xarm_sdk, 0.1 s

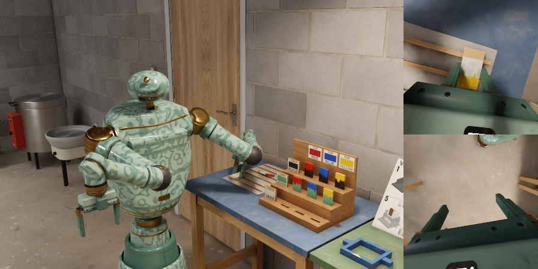R 407 -399 995, 0 0 -100, 0 100 0, 110. L 21 545 806, 2 -41 -91, -100 -4 -1, 44. Base. Camera 1594 -861 1663, -77 57 -29, 60 80 -3
right.set_servo_cartesian([406.7, -399.0, 994.7, -180.0, 0.0, 180.0])
right.set_gripper_position(850)
left.set_servo_cartesian([20.6, 545.2, 806.0, -179.6, -24.4, -87.9])
left.set_gripper_position(340)
base.move(0.0, 0.0, 0.0)

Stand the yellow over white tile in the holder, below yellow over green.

right.set_servo_cartesian([406.8, -399.2, 994.5, -180.0, 0.0, 180.0])
left.set_servo_cartesian([21.9, 545.0, 816.7, -179.6, -24.2, -88.2])
left.set_gripper_position(271)
